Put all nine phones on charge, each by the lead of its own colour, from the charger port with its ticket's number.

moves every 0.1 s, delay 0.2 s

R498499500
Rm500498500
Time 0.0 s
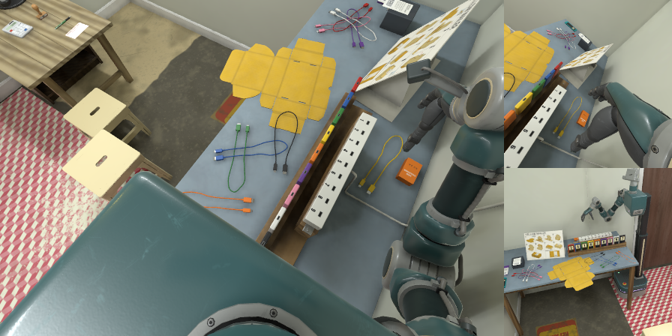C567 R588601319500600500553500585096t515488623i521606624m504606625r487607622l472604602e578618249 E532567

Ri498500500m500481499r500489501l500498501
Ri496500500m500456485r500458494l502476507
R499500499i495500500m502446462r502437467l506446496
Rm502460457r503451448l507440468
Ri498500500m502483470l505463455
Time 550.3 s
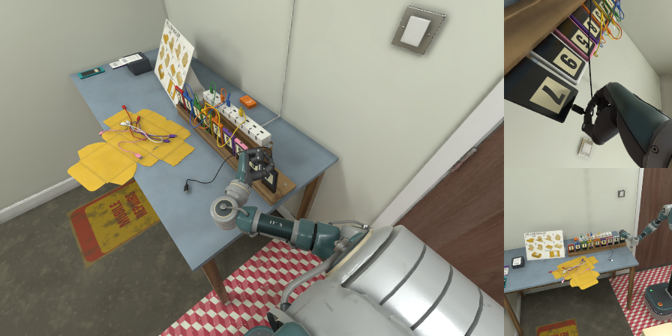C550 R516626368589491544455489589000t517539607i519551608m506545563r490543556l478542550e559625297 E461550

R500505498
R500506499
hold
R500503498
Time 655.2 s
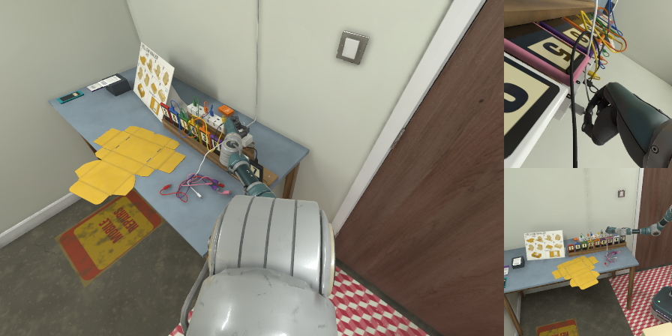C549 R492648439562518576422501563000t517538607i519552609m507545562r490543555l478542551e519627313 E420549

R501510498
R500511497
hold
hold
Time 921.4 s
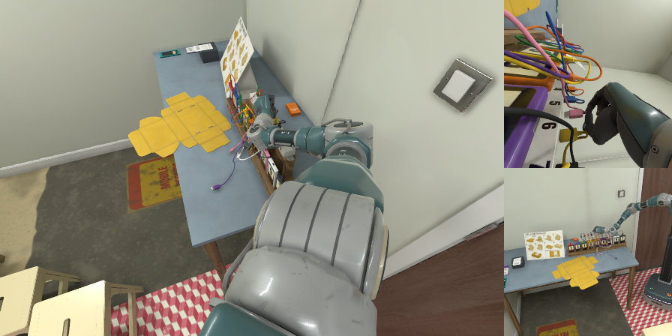C552 R521643441563534570443460572000t516540606i519549607m507545562r489543555l478542550e553591337 E435552

R501499498501499500500
R500500498502498500500
R500501498501498500500
R500501498
R501502499i502492495
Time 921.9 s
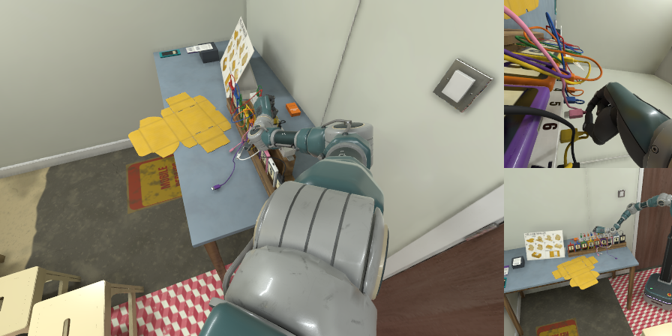C552 R521643441562533571441459570000t516540606i519549607m507545562r489543555l478542550e553591337 E435552

R501502499t503511495i502491494
Rt504512493i503489492
R500501499t504514492i503488491
Rt504515491i503486490
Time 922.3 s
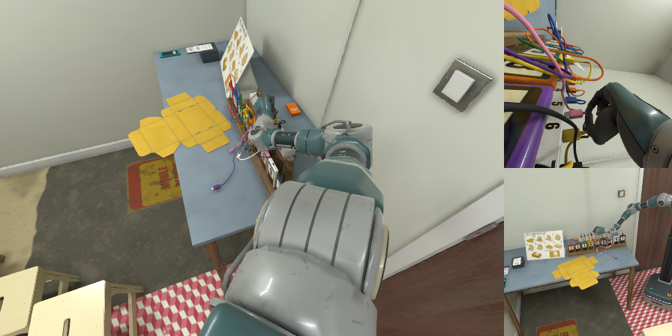C552 R521644442562533571441459570000t515541606i520549607m507545562r489543555l478542550e553592337 E435552

Rt505517490i504485489
hold
R501500499
R501499499
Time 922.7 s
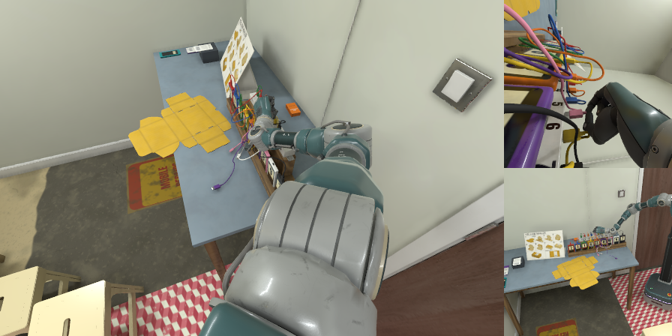C552 R521644442562533571441459570000t515541606i519549607m507545562r489543555l478542550e553592337 E435552

hold
hold
R500501499
R500502499
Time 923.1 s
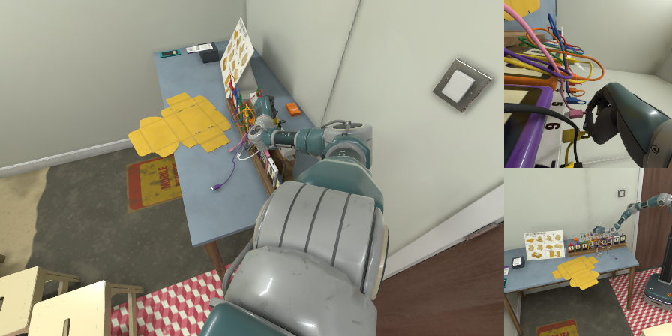C552 R521644442562533571441459570000t515541606i519549607m507545562r489543555l478542550e553592337 E435552

R500502499t505516489
R501503499i504485488
hold
hold
